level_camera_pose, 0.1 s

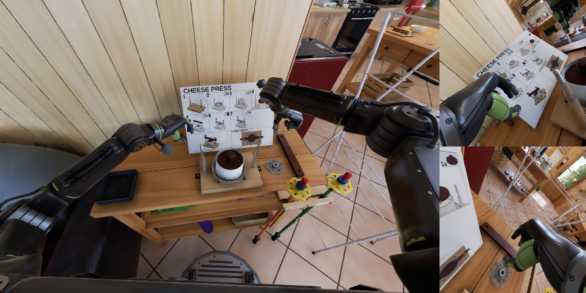R 260 443 482, 2 100 0, 95 -2 31, 29, tips 15 16 124, 15 77 125, 7 44 74, -10 40 66, -22 39 59. L -129 441 447, 25 90 37, -47 45 -76, 23, tips 15 -28 124, 24 -65 125, 6 -66 125, -10 -40 66, -21 -39 60. Base. Head 2 49. Camera 603, 0 75 66, 100 0 0
R565611371502600500595498531029t500500500i500500500m500500500r500500500l500500500 L468610362525590537453545424023t500500500i500500500m500500500r500500500l500500500 B500500500 E500500

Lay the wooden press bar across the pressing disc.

R565611370502600500595498531029t500499500r500500499 L467610362525590537453545424022m500499500r500500499 B497521443 E499500
